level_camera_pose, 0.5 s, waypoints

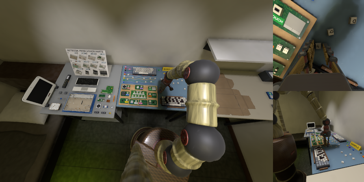R 277 893 451, 0 100 0, 85 0 53, 26. Base. Camera 919, 0 90 45, 100 0 0
R569723363500600500585500553026 B500500500

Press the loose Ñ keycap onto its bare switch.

R569723363500600500585500553011
